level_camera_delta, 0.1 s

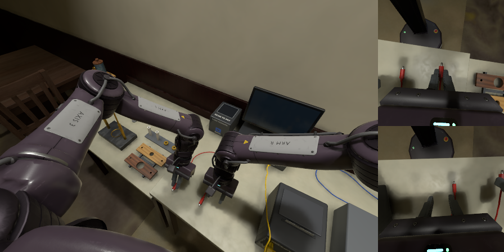R 99 664 246, -10 98 -18, -86 1 52, 38. L -55 680 304, -21 92 -34, -86 0 52, 11. Base. Camera 734, 0 73 68, 100 0 0

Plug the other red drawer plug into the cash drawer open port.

R472505513500500500500 L472476512500500500489 B500500500
